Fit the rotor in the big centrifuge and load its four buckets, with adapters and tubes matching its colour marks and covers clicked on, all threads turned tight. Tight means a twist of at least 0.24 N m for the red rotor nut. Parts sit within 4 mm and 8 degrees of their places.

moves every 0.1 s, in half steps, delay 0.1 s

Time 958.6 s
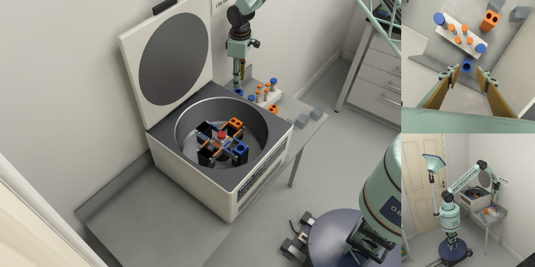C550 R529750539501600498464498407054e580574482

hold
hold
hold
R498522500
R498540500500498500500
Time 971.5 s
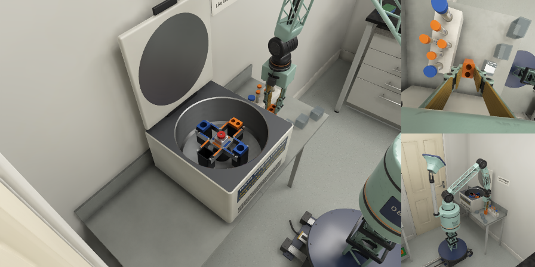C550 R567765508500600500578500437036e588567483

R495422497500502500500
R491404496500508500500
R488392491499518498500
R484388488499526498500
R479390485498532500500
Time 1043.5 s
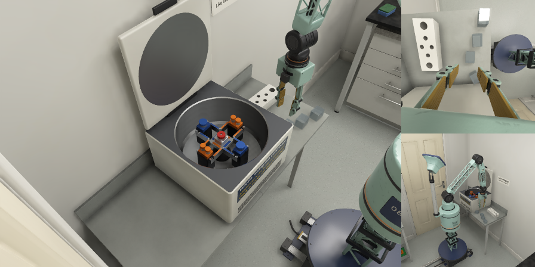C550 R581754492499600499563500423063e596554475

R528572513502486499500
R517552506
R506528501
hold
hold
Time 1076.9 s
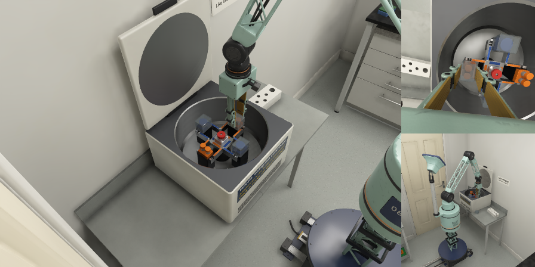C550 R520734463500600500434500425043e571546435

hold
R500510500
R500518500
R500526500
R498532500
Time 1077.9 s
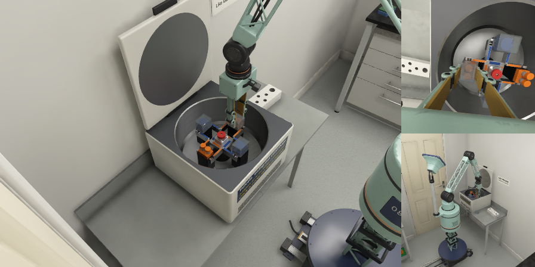C550 R520735463499600500433500425043e571547435

R500494500
R500488500
R500484500
hold
hold
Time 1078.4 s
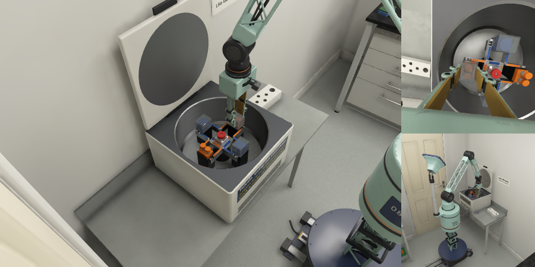C550 R520733463500600500433500425043e572546435

R500498500
hold
R500498500
R500504500
R500510500
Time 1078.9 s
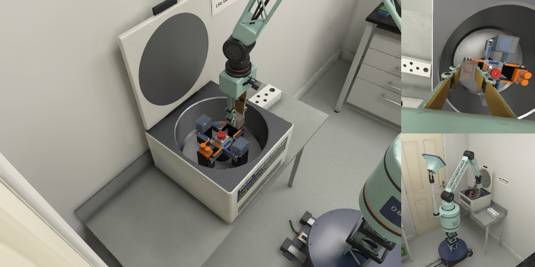C550 R520732463499600500433500425043e572545435

R500512500
R500510500
R500506500
R500504500
hold
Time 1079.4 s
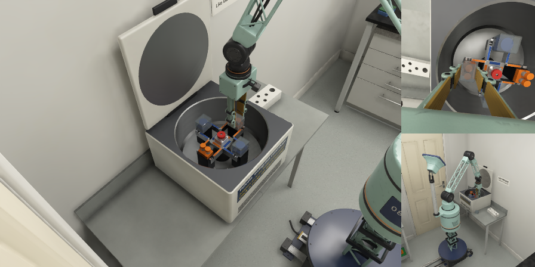C550 R520735463499600500433500425043e571547435

hold
R500504500499500498514
hold
R500504500500500500500
hold
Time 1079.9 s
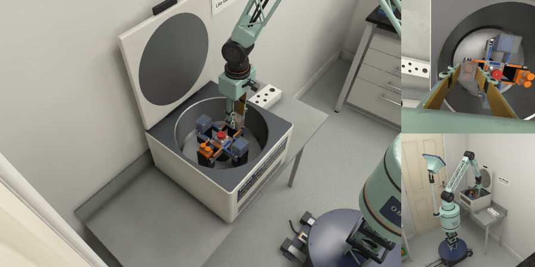C550 R520735463500600500434500425058e570547435

hold
hold
hold
hold
R500476500
R502450500500502500500
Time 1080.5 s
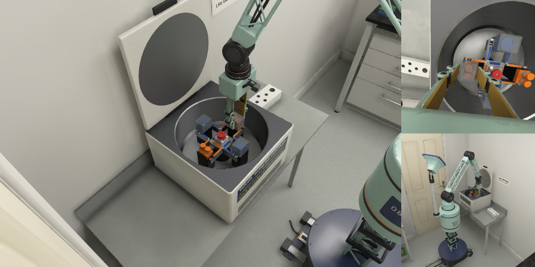C550 R520735463500600500433500425058e571547435

R506436499500512500500
R512444501500522500500
R520460503498530500500
R530474503499534498500
R534488504499536498500
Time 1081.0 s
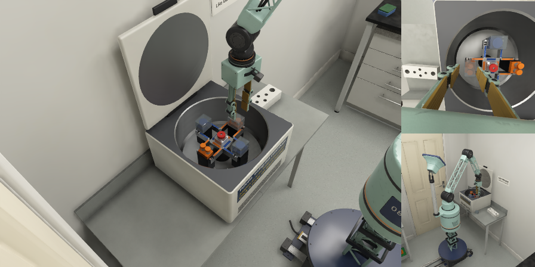C550 R524721464499600500420500440058e581537431

R534492504500536498500
R535488508500536500500
R535484508500536500500
R532482505500534498500
R526480504500528498500
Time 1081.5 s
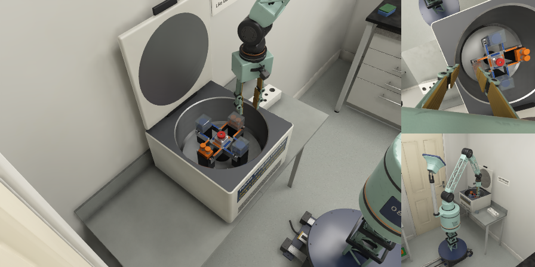C550 R533718465499600500405499469058e588533432

R516486502499516498500
R508494502499506498500
hold
hold
B500501500
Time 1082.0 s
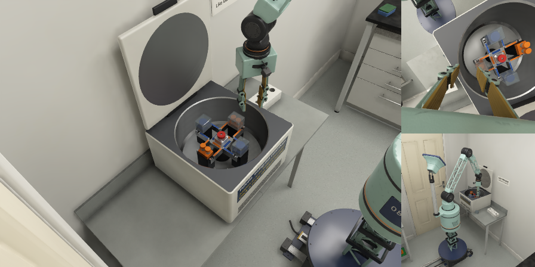C550 R535716465500600500403500476058e589532431

B500509500
B500523500
B500538499
B500547499
B501547499
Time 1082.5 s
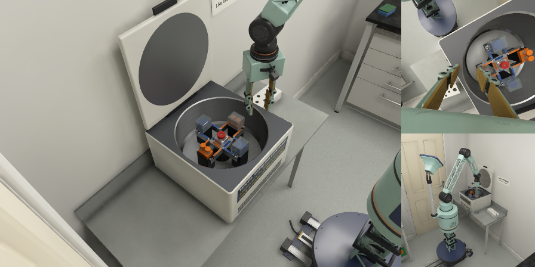C550 R543716458501600499403501476058e595532426

B501539500
B500525500
hold
hold
hold
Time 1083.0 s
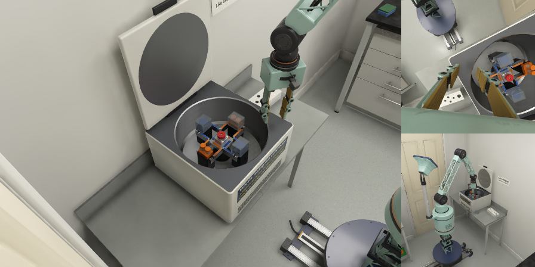C550 R554716449500600500403500476058e608532414

hold
hold
hold
hold
R514500518500500500505
R528502537
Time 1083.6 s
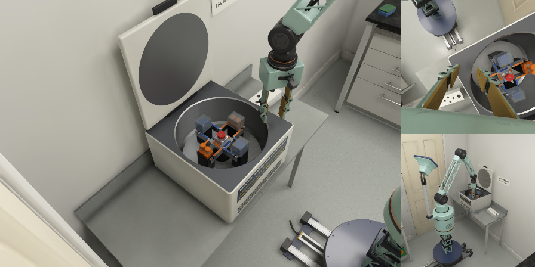C550 R554716449500600500403500476058e608532416

R546512558496506499500
R554524568494512499500
R562530576492520498500
R565530573490524498500
R554548560488528497500
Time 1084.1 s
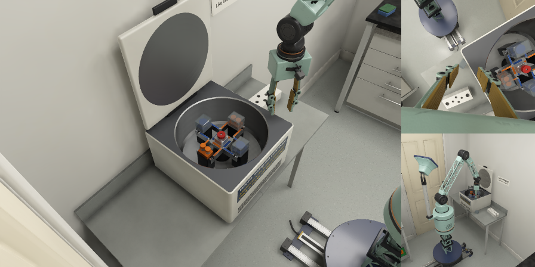C550 R567720466500600494401500487063e614536432

R537576546488530499500
R516596528488530499500
R504602517488530499500
R496604509489530502500
R492604506489528504500
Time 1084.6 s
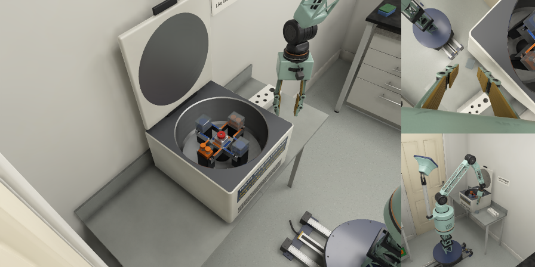C550 R573742475498598481401501514063e608555454

R493596503491524504500
R491588502493520504500
R495568497497514503500
R497548495
R497522497
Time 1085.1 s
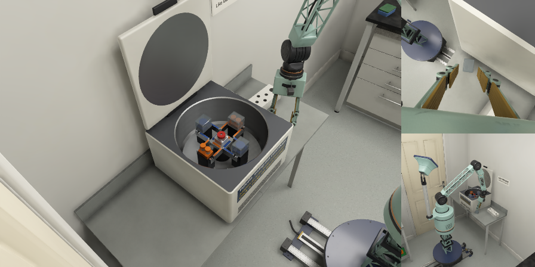C550 R572764475493596474405501531063e602572467

hold
R500500500
hold
R500504500
R497524493500498500500
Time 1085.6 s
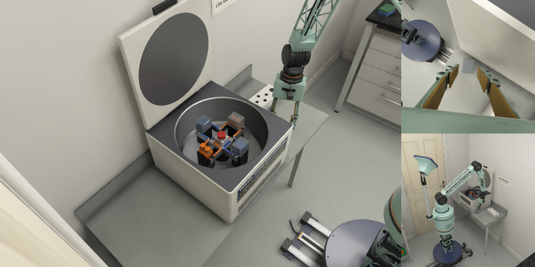C550 R571766475492597475405500531063e601572467

R495548486500496500500
R493562484500496500500
R495560485
R497550487
R496540489
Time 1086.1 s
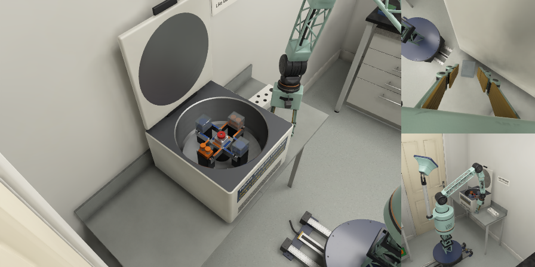C550 R571777472493597475404501528063e596582470

R497522493
hold
hold
R501498502500500500460
R500500500500500500460
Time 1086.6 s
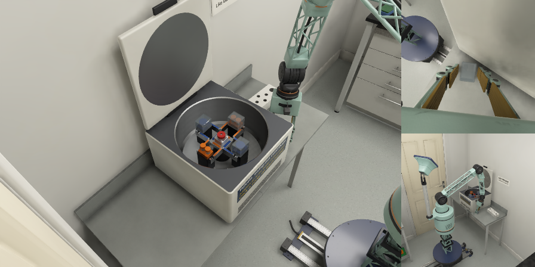C550 R570783470493597475404500529063e593586472

R500500500500500500460
hold
R500500500500500500460
R500500500500500500490
R500500500500500500490
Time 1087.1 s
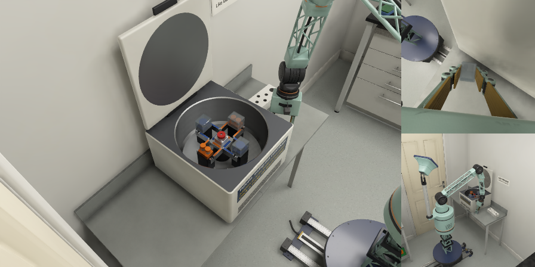C550 R570783470493597475404500528043e593586472

R500500500500500500490
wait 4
R502478500
R503452503
R507424504
R511408507
R512396509
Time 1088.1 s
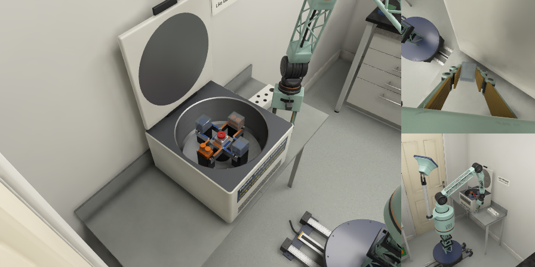C550 R571772471492597476404499529043e599574467

R514390509
R511390507496492499500
R509388506498484500500
R503388507499478498500
R497388503499474498500
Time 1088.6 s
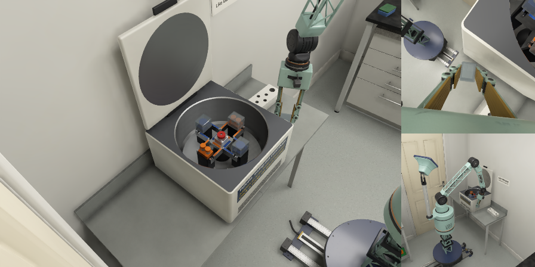C550 R574746473493597476403499524043e610556457

R486390499497472497500
R471396491497470497500
R447412481499470498500
R425436470499470498500
R407466458498468500500
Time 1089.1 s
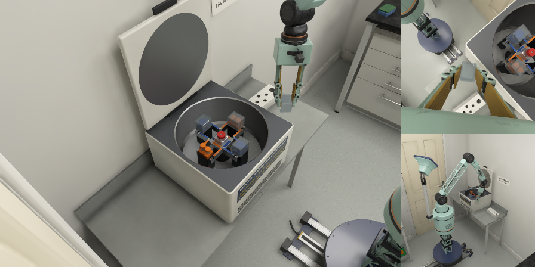C550 R568719471500597475400499500043e616541442

R398488454498468500500
R394502451498468501500
R397510449498470501500
R399512448499470504500
R400514446499470504500
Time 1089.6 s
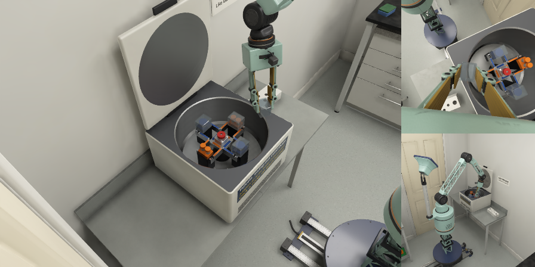C550 R543714460509596475404502472043e599546432

R400510446499470504500
R400510446499470504500
R400506444499470504500
R401506442499472504500
R401504442499472504500
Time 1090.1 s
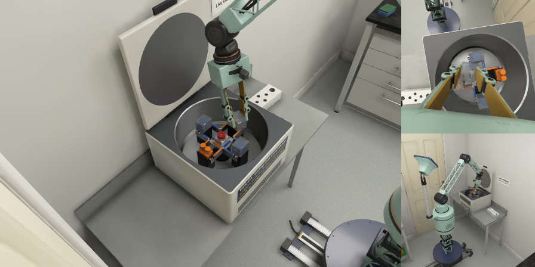C550 R518717446515596479416502446043e581555422

R403506442499474504500
R408510444497476503500
R418516448497478503500
R439522463499484504500
R460526476499492504500
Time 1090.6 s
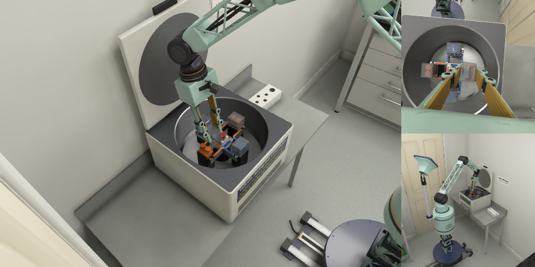C550 R494718431520596482430501428043e566567412

R482518490499496504500
R495508497
hold
hold
hold
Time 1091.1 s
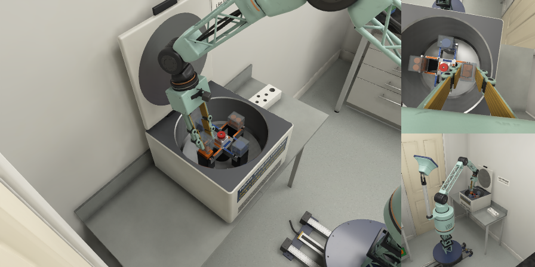C550 R488722428519597483434500425043e562571410

hold
R500506502
R498512501
R498518501
R500522500
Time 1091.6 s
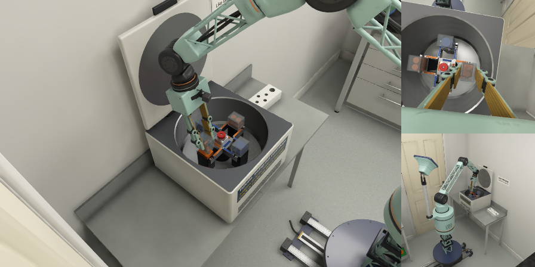C550 R488723428520597483434500425043e562572410

R500526500
R500526500
R500526500
R500528500
R500528500
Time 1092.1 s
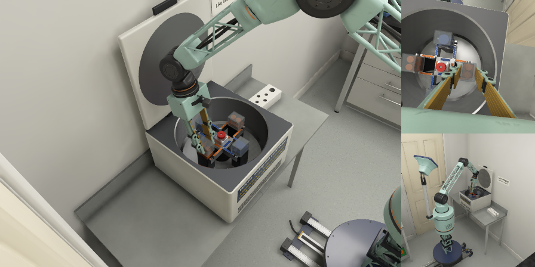C550 R488731428520597483434500425043e559576411

R500526500
R500514500
hold
R500504500
hold
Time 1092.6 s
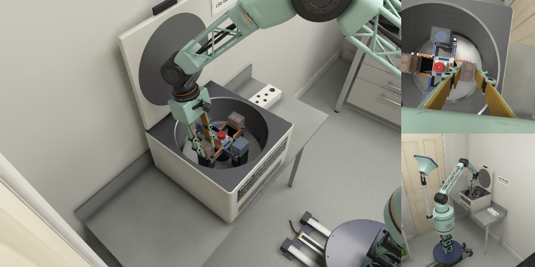C550 R488734428519597483434500425043e558578411

hold
R500510500
R500518498
R502526499
R503532497
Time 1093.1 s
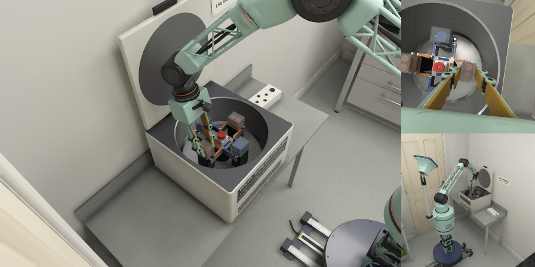C550 R488734428519597483434500425043e558578411

R502532499
R502530499
R502522499
R500512500
R500502500
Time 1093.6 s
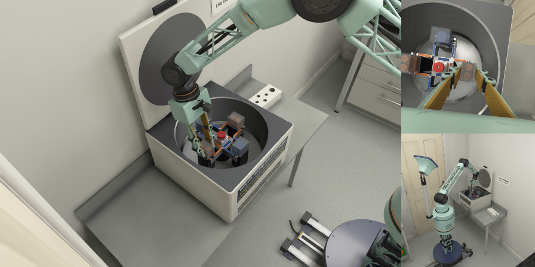C550 R488734428520597483434500425043e558578412

R500494500
R500488500
R500484502
hold
hold
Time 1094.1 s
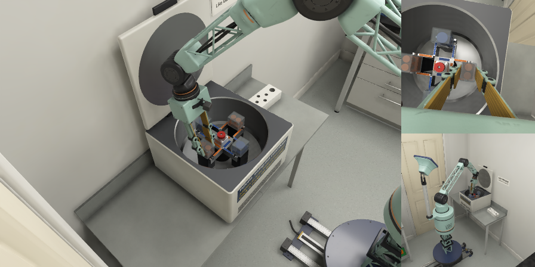C550 R488733428519597483434500425043e559577411

R500498500
hold
R500500500
R500504500
R500510500
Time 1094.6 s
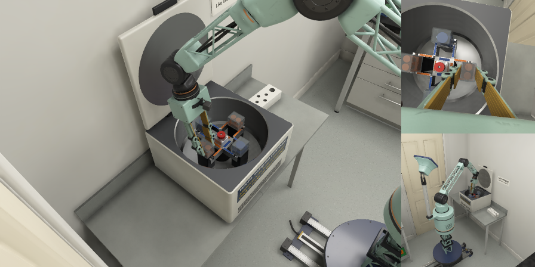C550 R488733428519597483434500425043e558577411

R500512500
R500510500
hold
hold
R500506500500500500514
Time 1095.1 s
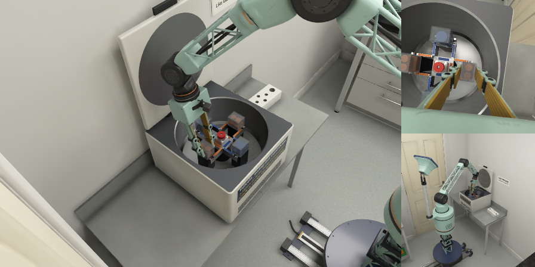C550 R488734428520597483434500425043e558578411

hold
hold
R500504500
hold
hold
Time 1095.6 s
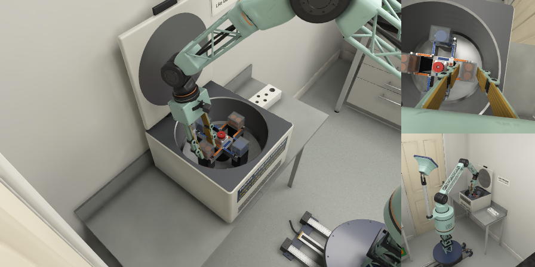C550 R488735428520597483434500425058e558579412

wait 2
R500476500
R500448500
R501418504503500505500
R502410509506500508500
R502406525510500511500
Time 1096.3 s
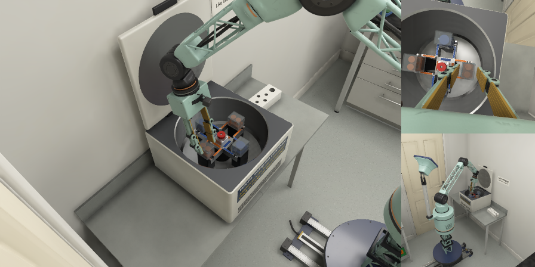C550 R488726429518597484434500425058e561572410

R505410542512500511540
R507426565511500513540
R510444580511500513540
R510464589512500511538
R511478585512500509500
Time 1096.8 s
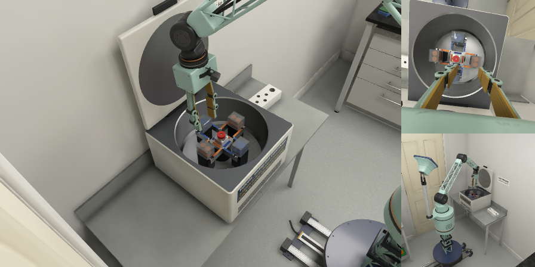C550 R490705441507600493434499425075e575556410

R509492568508500508500
R505496550507500506500
R502500527505500503500
hold
hold
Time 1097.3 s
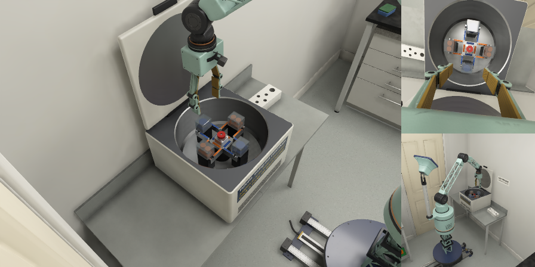C550 R492702457500600499434499425100e581553415

hold
hold
hold
hold
hold
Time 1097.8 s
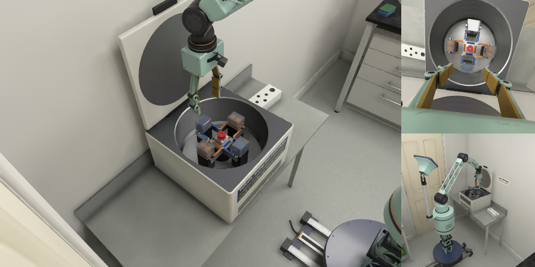C550 R492702457500600500434500425099e581552415

hold
hold
hold
hold
hold
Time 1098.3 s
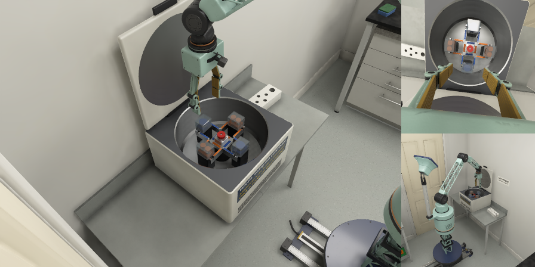C550 R492702457500600500434500425100e581552415

done
